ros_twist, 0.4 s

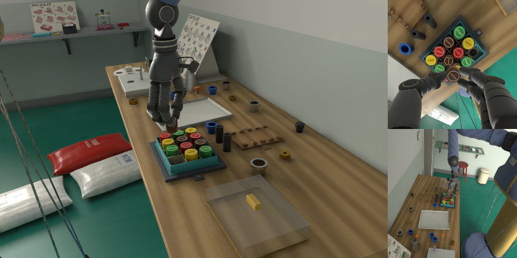R 484 -273 120, 0 1 -100, -89 -45 -1, 25, tips 0 -24 177, 15 23 178, -15 23 178. Camera 92 -931 460, 52 73 -45, 80 -59 -4

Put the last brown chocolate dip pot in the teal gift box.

twist: {linear: {x: -0.082, y: -0.167, z: -0.036}, angular: {x: 0.01, y: -0.01, z: -0.02}}
gripper: {position: 0.010}
thumb: {thumb_x: 0.000, thumb_y: 0.000, thumb_z: 0.000}
index: {index_x: 0.000, index_y: 0.000, index_z: 0.000}
middle: {middle_x: 0.000, middle_y: 0.000, middle_z: 0.000}
